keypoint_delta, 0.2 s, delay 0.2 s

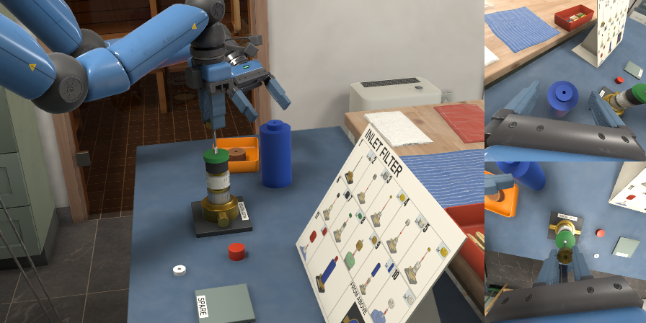R -82 464 1170, 0 100 0, 52 0 -85, 27. L 34 514 1345, 53 61 -59, -74 0 -67, 94. Base. Camera 695, -2 43 90, 100 5 0

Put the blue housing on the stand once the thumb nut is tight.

R500518500504500494495500507 L500500500 B500500500
